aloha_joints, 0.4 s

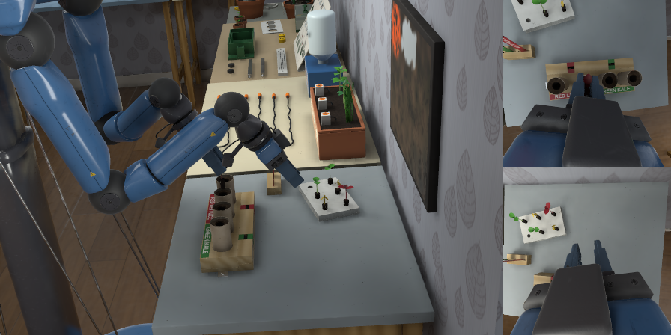R joints -11 10 114 1 -90 -1, 580 -118 189, 55 11 -83, 20 -98 0, 28. L joints -44 -4 129 -15 -97 23, 407 -20 178, 52 -14 -84, -26 -97 0, 15. Torso joints 711. Base. Camera 561 -1430 880, -5 89 -45, 100 1 -9
[-0.769, -0.062, 2.257, -0.263, -1.684, 0.410, 0.16, -0.188, 0.179, 1.992, 0.009, -1.575, -0.015, 0.29, 0.711, 0.000, 0.000, 0.000]

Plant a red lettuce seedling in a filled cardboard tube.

[-0.763, -0.084, 2.224, -0.253, -1.637, 0.421, 0.14, -0.188, 0.179, 1.992, 0.009, -1.575, -0.015, 0.29, 0.711, 0.000, 0.000, 0.000]
